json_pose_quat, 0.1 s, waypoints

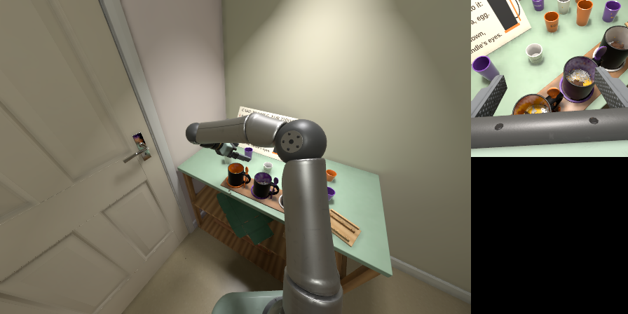R 581 104 249, 30 -75 -59, -93 -37 0, 110. Camera 18 147 667, 78 -2 -63, -3 -100 0
{"arm": {"position": [0.581, 0.104, 0.249], "rotation": [0.253, 0.740, -0.499, 0.375], "gripper": 0.110}}

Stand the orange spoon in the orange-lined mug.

{"arm": {"position": [0.580, 0.106, 0.262], "rotation": [0.251, 0.740, -0.500, 0.374]}}
